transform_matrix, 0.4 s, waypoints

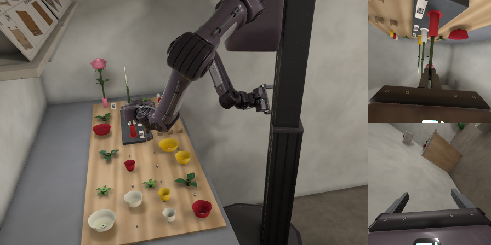R -102 -290 884, -82 -55 -18, -21 57 -79, 110. L 478 155 1033, 59 -79 -17, 80 60 0, 6. Base. Camera 71 1252 1552, 16 -87 -46, -99 -16 -4
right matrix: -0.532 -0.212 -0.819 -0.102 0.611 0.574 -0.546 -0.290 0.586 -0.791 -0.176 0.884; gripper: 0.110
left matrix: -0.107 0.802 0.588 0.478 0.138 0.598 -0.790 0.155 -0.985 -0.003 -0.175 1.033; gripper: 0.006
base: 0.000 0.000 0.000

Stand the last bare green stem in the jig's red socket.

right matrix: -0.532 -0.212 -0.820 -0.102 0.611 0.574 -0.545 -0.290 0.586 -0.791 -0.176 0.884
left matrix: -0.109 0.801 0.589 0.478 0.140 0.599 -0.789 0.155 -0.984 -0.004 -0.178 1.001; gripper: 0.000
